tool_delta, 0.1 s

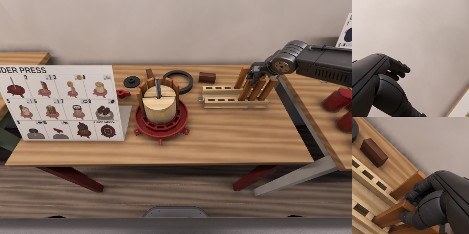R 312 431 486, 0 100 0, -1 0 100, 7, tips 12 29 105, 20 49 106, 5 50 105, -8 34 53, -17 33 47. L -404 163 325, 27 79 56, -34 62 -71, 81, tips 13 10 103, 18 -89 104, 3 -90 105, -11 -90 102, -24 -88 86. Base. Head 0 54. Camera 583, 0 81 58, 100 0 0

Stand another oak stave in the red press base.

R500500481500500500493t501513496i499492497m500494498r500500498l500500498 L500500500 B500500500
